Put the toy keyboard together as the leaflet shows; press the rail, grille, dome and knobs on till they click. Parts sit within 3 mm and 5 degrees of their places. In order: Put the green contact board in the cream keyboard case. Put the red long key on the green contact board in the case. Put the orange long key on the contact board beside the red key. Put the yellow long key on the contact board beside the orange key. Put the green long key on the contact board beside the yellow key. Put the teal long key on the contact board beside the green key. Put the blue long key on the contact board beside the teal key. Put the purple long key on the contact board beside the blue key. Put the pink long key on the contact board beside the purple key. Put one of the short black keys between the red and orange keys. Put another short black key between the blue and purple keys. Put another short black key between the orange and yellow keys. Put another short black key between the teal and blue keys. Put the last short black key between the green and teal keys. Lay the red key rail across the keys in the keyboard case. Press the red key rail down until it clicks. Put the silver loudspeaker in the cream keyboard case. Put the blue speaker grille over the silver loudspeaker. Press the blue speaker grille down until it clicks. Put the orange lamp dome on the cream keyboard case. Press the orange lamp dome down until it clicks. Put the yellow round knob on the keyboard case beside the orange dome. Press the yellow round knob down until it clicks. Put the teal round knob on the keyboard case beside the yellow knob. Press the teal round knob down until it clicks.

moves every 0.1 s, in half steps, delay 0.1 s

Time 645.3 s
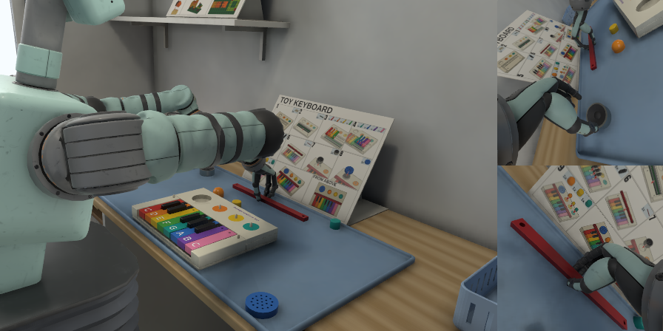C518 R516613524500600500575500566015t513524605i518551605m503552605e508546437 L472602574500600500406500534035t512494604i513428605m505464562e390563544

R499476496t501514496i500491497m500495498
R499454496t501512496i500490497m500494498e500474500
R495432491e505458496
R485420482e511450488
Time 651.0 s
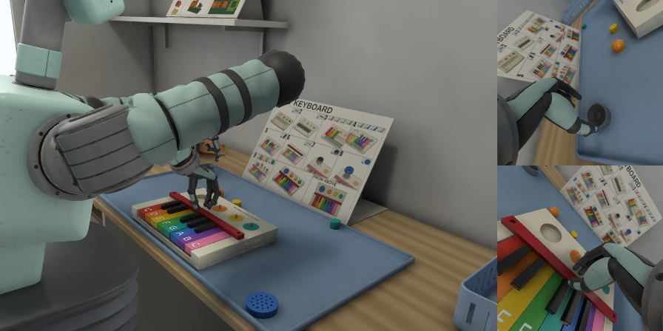C518 R479601477500600500577500564014t513526604i518552605m503553605e514520426 L472602573500600500406500534035t512494604i513428605m505464562e390563544

R499498498t500504500i500494500m500495500
R499504498t500504500i500494500m500495500
R501512497t500504500i500494500m500495500
R501514497t500504500m500495500
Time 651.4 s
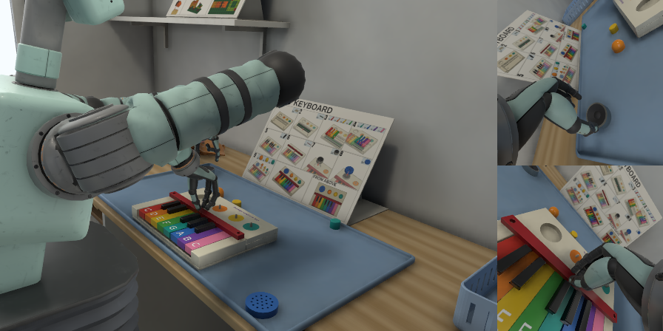C518 R479601477500600500577500564004t513530604i518546606m503547605e514520426 L472602574500600500406500534035t512494604i513428605m505464562e390563544

R499516496t500504500
R498522494t500505500
R498528494t500504499i499496499m501499500
R501528496t501507497i499494498m501498499 L502498499
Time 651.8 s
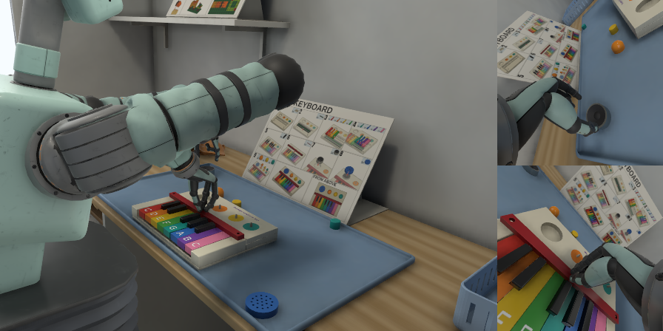C518 R479602477501600501577499564000t513533605i518543606m503543605e514521427 L471601573500600500406500534035t512494604i513428605m505464562e390563544

Rt501506497
R502518495t501503499i500498499m500502500
R502506495t501498500i500506501m500508501
R501496496t500494500i500512501m500511501
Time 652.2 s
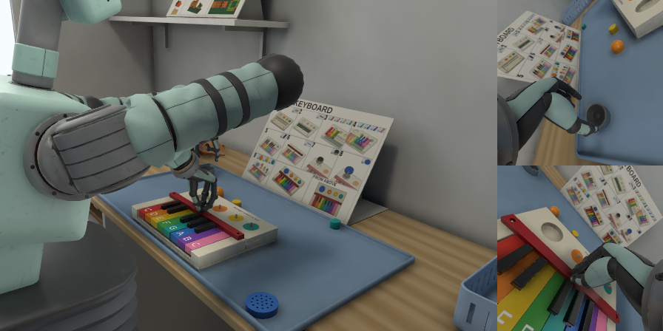C518 R479602477500600501577499564000t512533604i518542606m504541604e515522427 L471602573500600500406500534035t512494604i513428605m505464562e391563544

R501488496t500493500i500510500m500510501
R499486496t500494500i500512499m500507500
Rt500497500i500506499m500503500
Ri500502500m500501500
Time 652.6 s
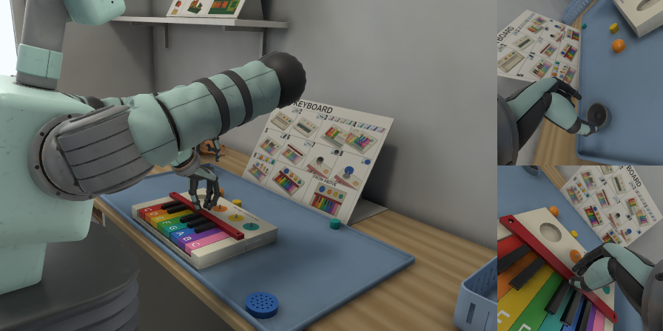C518 R479601477500600500577500564012t513527604i518551605m504552605e514520426 L472602574500600500406500534035t512494604i513428605m505464562e390563544

hold
Rm500499500
R501498496 Lt500502500i501497500m500500503
Lt500507501i502492501m499496519
Lt500513500i504487500m498476537
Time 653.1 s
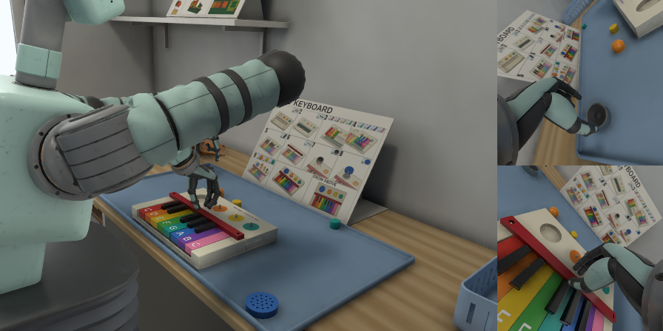C518 R479601477500600500577500564014t513526604i518553605m504553605e514520426 L472602574500600500406500534036t512494604i513427605m505464563e390563544

Lt501514499i504486499m498456539
Lt501510498m499455525
R499498498 Li502496499m500466508
Lm500482500
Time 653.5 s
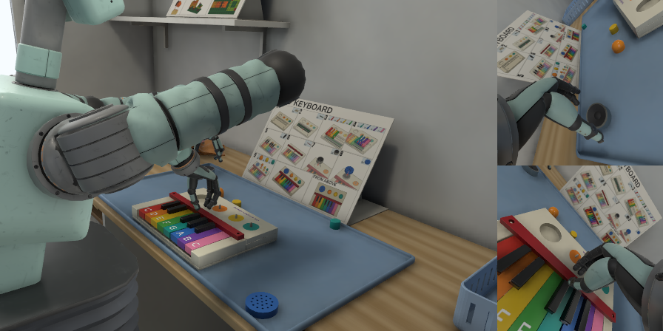C518 R479601477500600500577500564014t513526604i518553605m504552605e514520426 L472602574500600500406500534075t513508604i517412605m503428605e390563544

hold
hold
hold
L499508496t500493501i500503501m500503500
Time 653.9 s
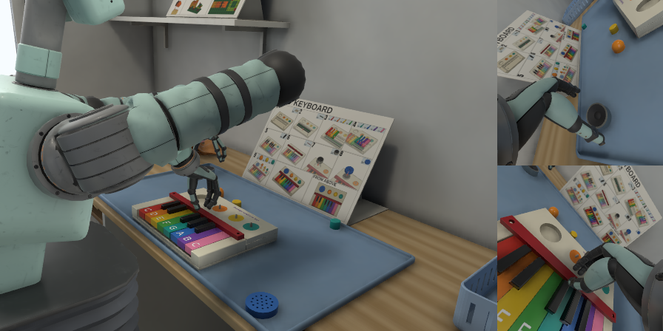C518 R479601477500600500577500564014t513526604i518553605m504552605e514520426 L472602574500600500406500534080t513510603i518411604m503411605e390563544

L497522497t500491501i500508501m500509500
L497528497i500512501m500512500
L499530498t499494500i500504500m500505500
L499526498t499496500i500503499m500505500
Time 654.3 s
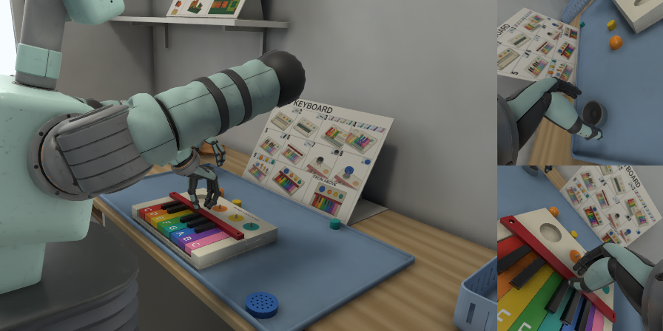C518 R479601477500600500577500564014t513526604i518553605m504552605e514520426 L471606573500600500406500534071t513502604i518419606m503418605e390565543

L499518496500500500500t500496500i500500499m500501500
L499508496t500491501i500506501m500504500
Lt500494500i500504500m500504500
Lt500495500i500506500m500505500
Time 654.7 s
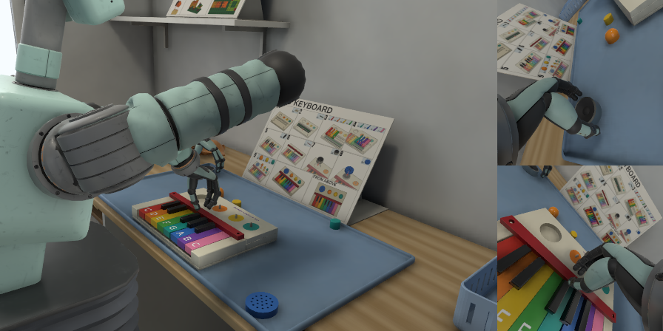C518 R479601477500600500577500564014t513526604i518553605m504552605e514520426 L471611574500600500406500534062t513497605i518422605m503422605e390567543

Lt500497500i500503500m500505500
Lt500496500i500505500m500505500
Li500505500m500505500
Lt500497500m500505500
